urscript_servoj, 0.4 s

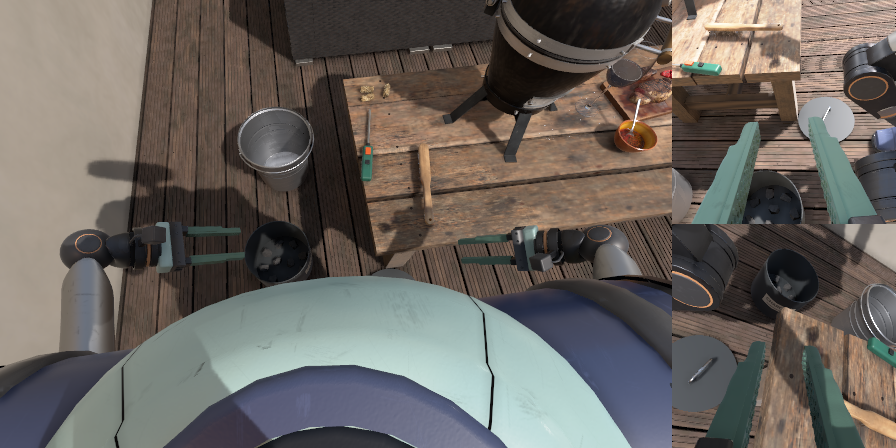R joints -28 28 20 88 85 -78 42, 247 -318 573, 25 70 -67, 91 7 41, 31. L joints -14 14 11 103 72 -89 88, 309 163 643, 12 -81 -57, -99 -11 -5, 40. Torso joints 240. Camera 95 -8 1234, 36 -5 -93, -14 -99 0
servoj([-0.4899, 0.4906, 0.3574, 1.5405, 1.4869, -1.3614, 0.7309]) # right
rq_move(157) # right
servoj([-0.2496, 0.2530, 0.1863, 1.7978, 1.2522, -1.5582, 1.5389]) # left
rq_move(128) # left
set_torso([0.240])

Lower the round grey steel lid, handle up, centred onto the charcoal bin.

servoj([-0.4035, 0.5608, 0.1898, 1.4178, 1.3536, -1.3434, 0.2250]) # right
servoj([-0.2597, 0.2329, 0.2079, 1.8622, 1.1917, -1.5159, 1.6573]) # left
